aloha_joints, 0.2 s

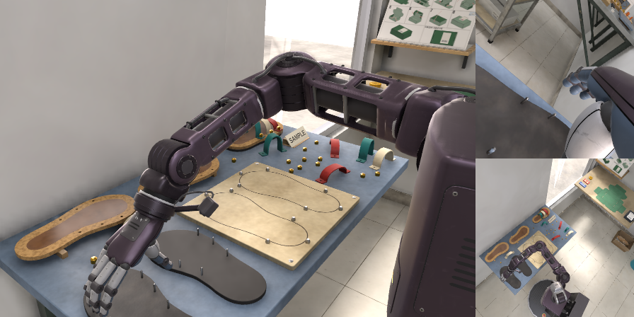R joints 94 25 -111 99 99 -32 -13, 469 59 56, 1 3 -100, 18 98 3, 81, tips 13 -24 95, 18 103 95, 3 103 97, -11 104 93, -24 98 77. Torso joints 655. Base. Camera 120 418 513, 41 -80 -44, -89 -46 2
[1.647, 0.436, -1.939, 1.720, 1.734, -0.564, -0.220, 1.00, 0.013, -0.024, 0.095, 0.018, 0.103, 0.095, 0.003, 0.103, 0.097, -0.011, 0.104, 0.093, -0.024, 0.098, 0.077, 0.655, 0.000, 0.000, 0.000]

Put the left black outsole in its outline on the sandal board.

[1.645, 0.436, -1.940, 1.720, 1.733, -0.562, -0.220, 1.00, 0.013, -0.024, 0.095, 0.018, 0.102, 0.095, 0.003, 0.104, 0.096, -0.011, 0.104, 0.093, -0.024, 0.100, 0.075, 0.655, 0.000, 0.000, 0.000]
